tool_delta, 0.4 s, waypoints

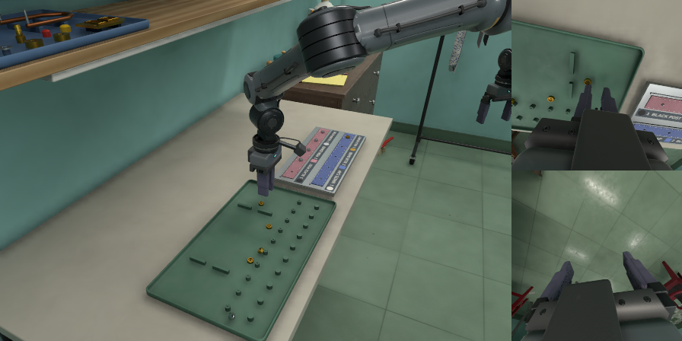R 840 551 1253, 0 100 0, 97 0 23, 94. L 23 578 856, 0 100 1, 45 -1 90, 21. Base. Camera 627, 0 52 85, 100 1 0

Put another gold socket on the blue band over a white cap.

R500501500500500500500 L504482507500500500503 B500500500
